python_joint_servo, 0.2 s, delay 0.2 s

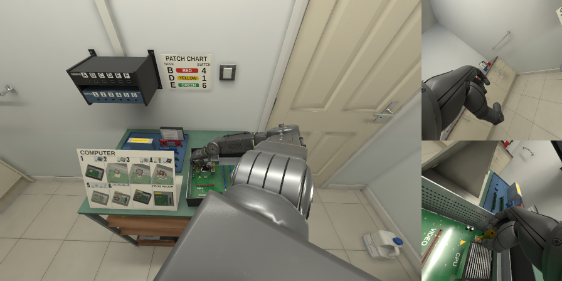R joints -16 65 -16 86 79 -22 -21, 397 -460 78, 1 1 -100, 98 21 1, 20, tips 13 22 105, 20 55 105, 5 56 105, -8 33 51, -18 33 46. L joints 13 53 -8 126 29 -64 26, 531 299 377, 41 8 -91, -90 15 -40, 28, tips 13 -11 91, 13 -67 92, 5 -36 62, -8 -34 55, -18 -33 50. Torso joints 921. Base. Head -60 46. Camera 94 -71 773, 35 -60 -72, -87 -50 0
right.servo_j([-0.274, 1.126, -0.279, 1.502, 1.373, -0.378, -0.358])
right.gripper.move(0.020)
right.move_thumb(0.013, 0.022, 0.105)
right.move_index(0.020, 0.055, 0.105)
right.move_middle(0.005, 0.056, 0.105)
right.move_ring(-0.008, 0.033, 0.051)
right.move_little(-0.018, 0.033, 0.046)
left.servo_j([0.228, 0.931, -0.141, 2.204, 0.511, -1.124, 0.462])
left.gripper.move(0.028)
left.move_thumb(0.013, -0.011, 0.091)
left.move_index(0.013, -0.067, 0.092)
left.move_middle(0.005, -0.036, 0.062)
left.move_ring(-0.008, -0.034, 0.055)
left.move_little(-0.018, -0.033, 0.050)
torso.move(0.921)
base.move(0.000, 0.000, 0.000)
head.move(-1.051, 0.799)

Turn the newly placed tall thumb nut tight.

right.servo_j([-0.224, 1.112, -0.272, 1.420, 1.718, -0.492, -0.860])
right.gripper.move(0.021)
right.move_thumb(0.012, 0.022, 0.105)
right.move_index(0.020, 0.056, 0.105)
right.move_middle(0.005, 0.055, 0.105)
right.move_ring(-0.008, 0.034, 0.055)
right.move_little(-0.017, 0.032, 0.048)
left.servo_j([0.227, 0.931, -0.141, 2.206, 0.511, -1.125, 0.462])
left.gripper.move(0.029)
head.move(-1.049, 0.799)
